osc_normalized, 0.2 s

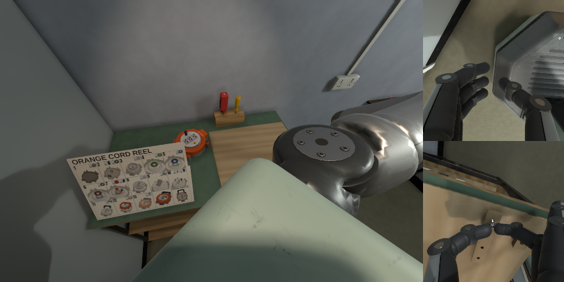R 23 -704 827, -4 1 -100, -98 21 4, 2, tips 0 -12 129, 23 88 141, 0 8 131, -23 88 141. L 120 283 435, 1 -1 -100, 1 -100 1, 13, tips 0 17 145, 23 -15 147, 0 -15 147, -23 -15 147. Base. Head -46 52. Camera 103 -56 1539, 43 -44 -79, -72 -70 0

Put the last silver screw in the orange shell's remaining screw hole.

[0.001, 0.000, 0.044, 0.000, 0.000, 0.000, 1.00, 0.000, 0.000, 0.000, 0.000, 0.000, 0.000, 0.000, 0.000, 0.000, 0.000, 0.000, 0.000, 0.000, 0.000, 0.000, 0.000, 0.000, 0.000, 0.78, 0.000, 0.000, 0.000, 0.000, 0.000, 0.000, 0.000, 0.000, 0.000, 0.000, 0.000, 0.000, 0.000, 0.000, 0.000, 0.000, 0.000]
